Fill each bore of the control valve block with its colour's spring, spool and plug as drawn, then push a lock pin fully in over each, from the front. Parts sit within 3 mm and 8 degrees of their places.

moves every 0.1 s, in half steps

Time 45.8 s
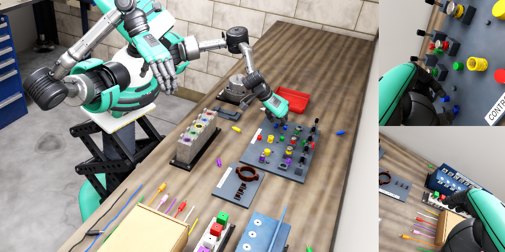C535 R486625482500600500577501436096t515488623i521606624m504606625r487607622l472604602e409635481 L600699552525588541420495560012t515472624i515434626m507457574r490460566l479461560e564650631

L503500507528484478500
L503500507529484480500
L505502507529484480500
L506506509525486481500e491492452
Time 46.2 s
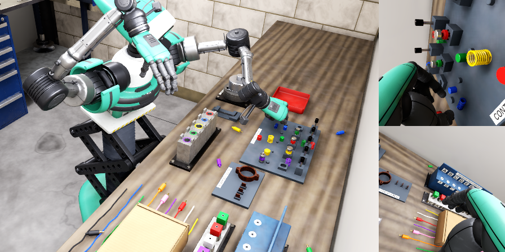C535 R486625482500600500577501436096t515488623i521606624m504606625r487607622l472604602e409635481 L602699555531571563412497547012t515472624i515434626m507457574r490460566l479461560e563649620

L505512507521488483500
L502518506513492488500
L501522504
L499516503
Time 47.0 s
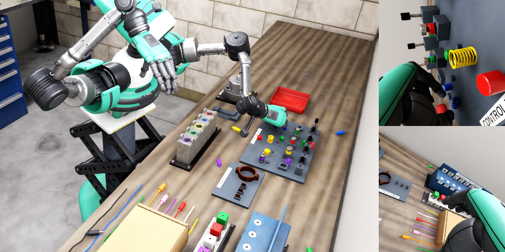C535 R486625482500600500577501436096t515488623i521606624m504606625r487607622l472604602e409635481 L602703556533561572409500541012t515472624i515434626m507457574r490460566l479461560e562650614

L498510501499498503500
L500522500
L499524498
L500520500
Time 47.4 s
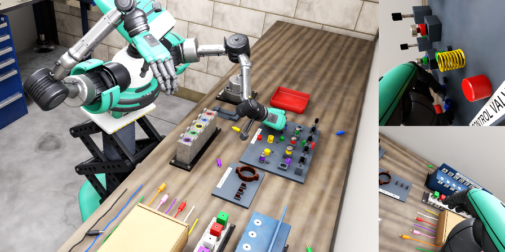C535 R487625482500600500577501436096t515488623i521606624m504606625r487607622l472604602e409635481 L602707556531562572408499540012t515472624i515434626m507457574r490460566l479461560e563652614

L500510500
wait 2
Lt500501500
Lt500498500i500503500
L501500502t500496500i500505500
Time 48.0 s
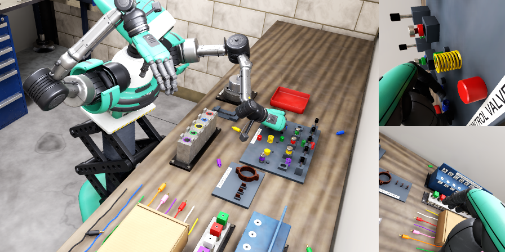C535 R486625482500600500577501436096t515488623i521606624m504606625r487607622l472604602e409635481 L602708556531562572408500540012t515472624i515434625m507457574r490460566l479461560e563653613

Li501505500
L499498503t500496500i501507500
Lt500496500i501507499
Li501508499
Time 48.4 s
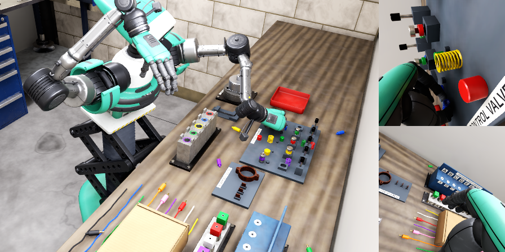C535 R487625482500600500577501436096t515488623i521606624m504606625r487607622l472604602e409635481 L602707556531562572409500540004t515467624i515439626m507457574r490460566l479461560e563653614

L500500500t500496500i501507499
Lt500499500i500502500
Lt501495498i501505498m500500499l500500499
Lt501491497i502509497m500500497r500500497l501500497
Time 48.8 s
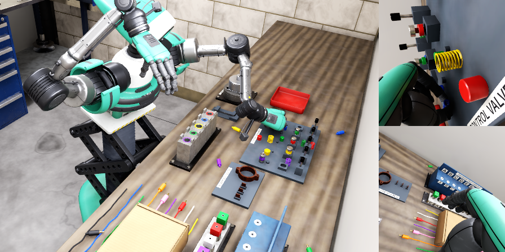C535 R486625482500600500577501436096t515488623i521606624m504606625r487607622l472604602e409635481 L602707556531562572408500540002t515466624i516442626m507457574r490460566l479461560e563653614

Lt501489497i502511496e493480494
Lt501492497i502510496m500500497r500500497l501500497e484458483
Re500498500 Lt501491497i502511496m500500497r500500497l501500497e477448479
Lt501494498i501507497m500500497e475450476
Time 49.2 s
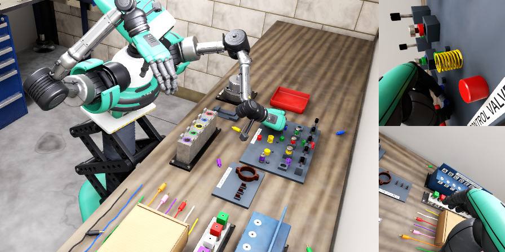C535 R486625482500600500577501436096t515488623i521606624m504606625r487607622l472604602e409635481 L602707556532562572409500540000t515465624i516443625m507457570r490460562l479461556e560646611

Lt501497500i501504499m500500497r500500497l500500498e473452476
L501500502m500500497r500499498l500499499e479464485
Lt501496499i501504499l500499499e490484491
Lm500499499r500498500
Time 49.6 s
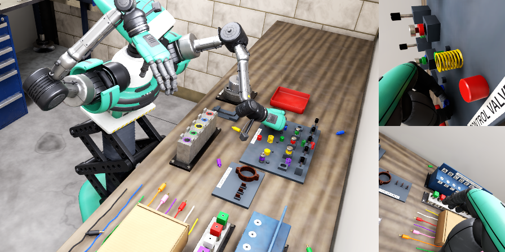C535 R486625482500600500577501436096t515488623i521606624m504606625r487607622l472604602e409635481 L602707556532562572409500540001t515466624i516442625m507456567r490460559l479460554e556638608

Lt500495498i500505498l500499500
Lt501494498i501506498m500500499r499499499l500499499
Lm500500498r499499498
L500494500
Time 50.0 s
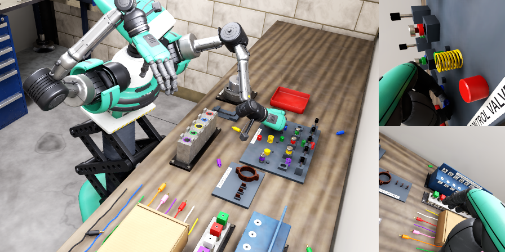C535 R486625482500600500577501436096t515488623i521606624m504606625r487607622l472604602e409635481 L602708556531562572409500540001t515466624i516443625m507456566r490458558l478459553e556638608

L500488500t501493498i501507498l500500499e504502509
L500478500t500495499i500505499e505502513
L498474501t500496499i500504499m500500501e505502513
L486470497496504506500r500500501l501500501
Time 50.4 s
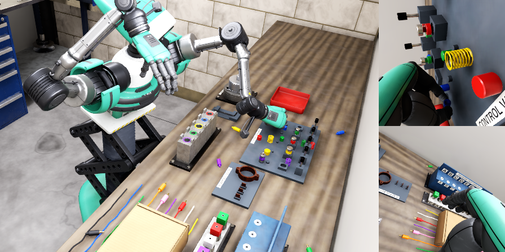C535 R487625482500600500577501436096t515488623i521606624m504606625r487607622l472604602e409635481 L602705556531562572409500541001t515466624i516442626m507456565r490458557l478459552e557639610

L469470493490510517500t501496499m500500502
L457470489486516525500
L452472489483520528500
L450474488482520531500
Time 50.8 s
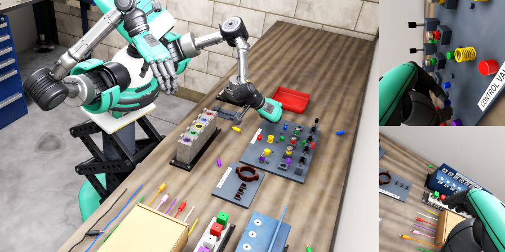C535 R486625482500600500577501436096t515488623i521606624m504606625r487607622l472604602e409635481 L594698554528573563414490551001t516466624i516442625m507456566r490458559l479459553e557636618

L450472488482520531500t500495498i501505498r500500501
L450474488482520531500t500494498i501506498m500500499r501500500
L450474488482518531500t500493498i501507498r500500499l500500499
L450474488484518530500t501492498i501508498m500500498r500499498
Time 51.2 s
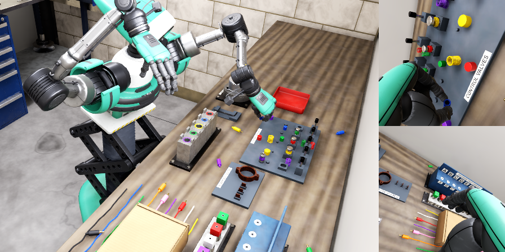C535 R486625482500600500577501436096t515488623i521606624m504606625r487607622l472604602e409635481 L585694551521584551425481563001t515466624i516443625m507456566r490458559l479459553e558636628

L452474487484520530500t501493498i501507498m500500498l500499498e501502534
L452474487482520531500t501494499i501506498e500502532
L452474487482520531500t501493498i501507497
L452474489482520531500t501492498i501508497m499499499r500500499
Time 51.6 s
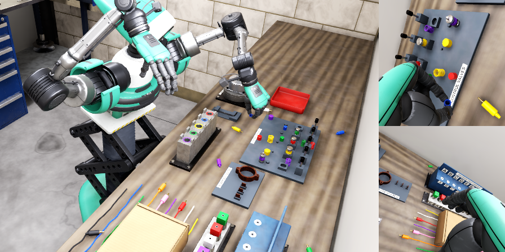C535 R486625482500600500577501436096t515488623i521606624m504606625r487607622l472604602e409635481 L572688548506593536442474577001t515466624i516443625m507456564r490457557l478458551e559637635

L454478488482518531500t501490497i502509497
L456478487482518531500
L457480489484520530500m500500499
L459480489483520528500t501489497i501510497
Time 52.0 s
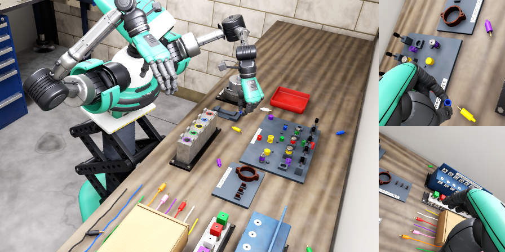C535 R487625482500600500577501436096t515488623i521606624m504606625r487607622l472604602e409635481 L562684545490596525460473588001t515465624i517443625m506455563r490457556l478458551e560640639

L461482490482520531500
L464482491482520531500t501491498
L466486490482520531500t501491497i502511496
L466486490484518530500i501510496
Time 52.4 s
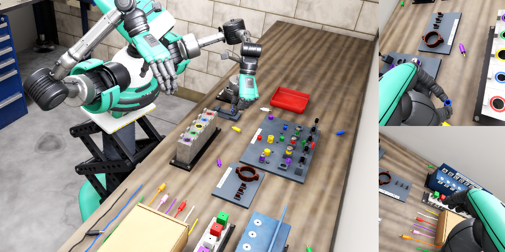C535 R486625482500600500577501436096t515488623i521606624m504606625r487607622l472604602e409635481 L554680542473595516479478595001t515465624i516443626m506455563r490457556l478458551e562646642

L468488491484518530500i501511496e506520504
L461486490483518528500t501492497i501508497e505518502
L449484486483518528500t501493498i501506498e505514496
L436486480485518527500t501495499i501504499m500500501
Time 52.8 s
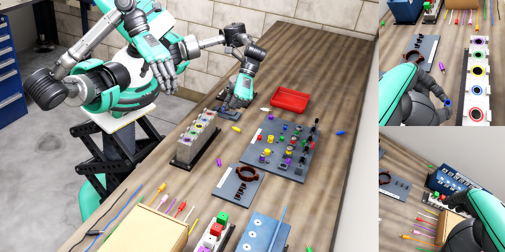C535 R487625482500600500577501436096t515488623i521606624m504606625r487607622l472604602e409635481 L544677540455589510496487599001t515465624i516443625m506455563r490457556l478458551e563649642

L428492477483518528500t501494498i501506498m500501502r500500501l500501501
L436504480485518527500t501493498i501507498
L452516487486516525500t501492497i501509497
L471524492490510517500t501492498m500499499r499500499l501499499
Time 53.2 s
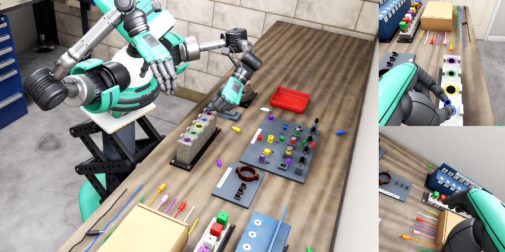C535 R486625482500600500577501436096t515488623i521606624m504606625r487607622l472604602e409635481 L531677536440580508511498599001t515465624i516443625m506456564r490457557l478459552e565655639

L488528498t501493498i501507497
L498520501t501496499i501505498m500499500r499500500l501500500
L498510501i501504499m500501502r500500501l500501502
Lt500496499r500501502
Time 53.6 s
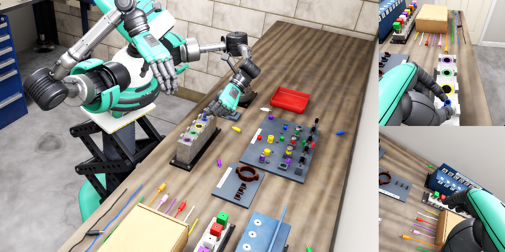C535 R487625482500600500577501436096t515488623i521606624m504606625r487607622l472604602e409635481 L529681535438578507512501599001t516465624i516443625m506455564r489457557l479459551e565658639

L500500500m500501502
hold
L502504499
L502512499
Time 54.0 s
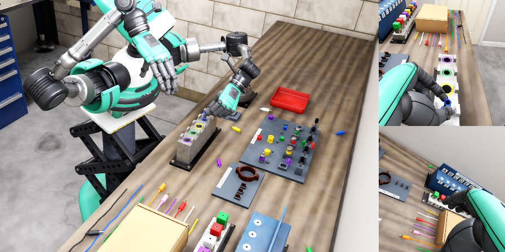C535 R486625482500600500577501436096t515488623i521606624m504606625r487607622l472604602e409635481 L529682535438578507512501599001t515465624i516442626m506456566r490458559l478459553e565658639

L502520499
L501522502
L501518502
hold
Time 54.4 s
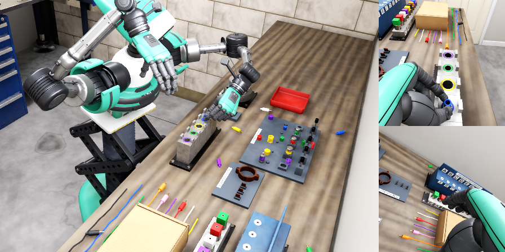C535 R487625482500600500577501436096t515488623i521606624m504606625r487607622l472604602e409635481 L530686535438578507512501599001t515465624i516442626m506456566r490458559l478459553e565660639

hold
hold
L500500500t501497499i500503499
L500502500t500499500i500501500
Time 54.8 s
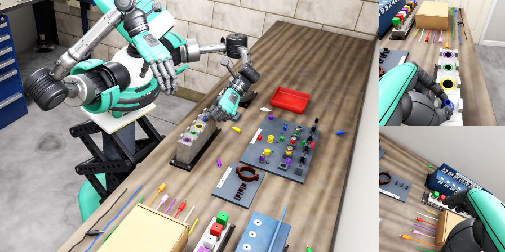C535 R486625482500600500577501436096t515488623i521606624m504606625r487607622l472604602e409635481 L530686535438578507512501599001t515465624i516442626m506456566r490458559l478459553e565660639

Lt500501500i500499500
Lt500502500i500499500
Lt500503500i500498500
Lt500504500i500497500
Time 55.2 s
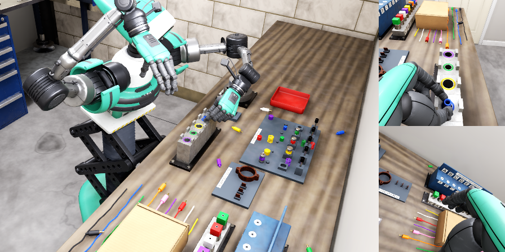C535 R486625482500600500577501436096t515488623i521606624m504606625r487607622l472604602e409635481 L530686535438578507512501599003t516466624i516441626m506456566r490458559l478459553e565660639

Lt499506500i499494499m500500502r500500502l500500501
Lt499506500i499493499m500499503r500500503l501501504
Lt498506501m500499504r500500504
L500496500t498507501i499496501m500499503l500500503
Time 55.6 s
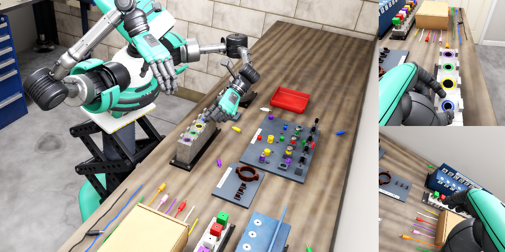C535 R486625482500600500577501436096t515488623i521606624m504606625r487607622l472604602e409635481 L530687535438578507512500599012t516472624i516434625m506455569r490458562l478460556e565660639

L505478502t498507501i499499501r500500502l500500502e498486501
L515460505499500498500m500500502r500500502l500500502
L548462513501494491500t500499500
L580480522502488484500t501496500
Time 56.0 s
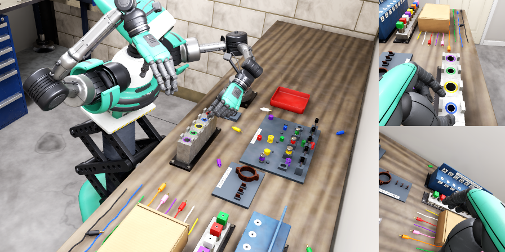C535 R486625482500600500577501436096t515488623i521606624m504606625r487607622l472604602e409635481 L534681536440580506511500599019t514478625i515433626m507455572r490458564l478460559e565657640

L595498527503486481500m500500501r500501501l501501501
L595510527503486481500e494494524
L592516526504484477500m500501501e494490522
L590518524504480473500r500501501e493490525
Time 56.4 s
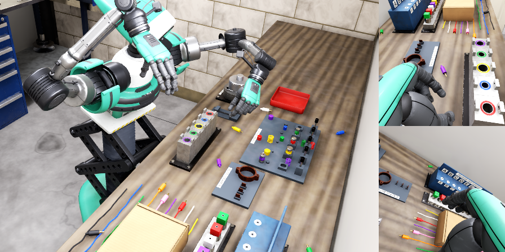C535 R487625482500600500577501436096t515488623i521606624m504606625r487607622l472604602e409635481 L552682541449586503501498600015t515474625i515433626m507455572r490459565l479461560e564656646

L590522526505480470500m500501501
L597524526503480471500m500500501
L597526528504482473500
L597528528505482474500
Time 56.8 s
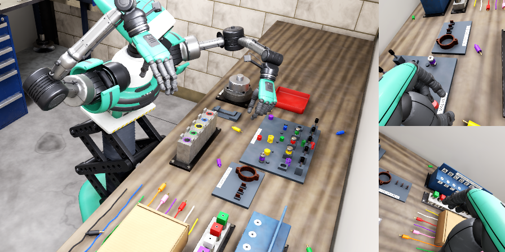C535 R486625482500600500577501436096t515488623i521606624m504606625r487607622l472604602e409635481 L575687547470595499484496599014t515474625i515433626m507456574r490460566l479461560e562656650

L597526526505482474500
L598526525503482475500e499500507
L597526526503482475500e498498505
L595528527503482475500e501504502
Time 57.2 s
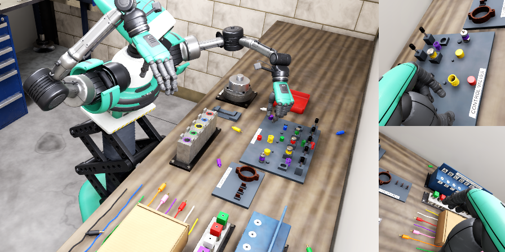C535 R486625482500600500577501436096t515488623i521606624m504606625r487607622l472604602e409635481 L597693552487599499470497595014t515474625i515433626m507456574r490460566l479461560e562657652

L585528524504484477500e502506499
L570534519503486481500e500504500
L542530509502492488500e500504500
L514526503
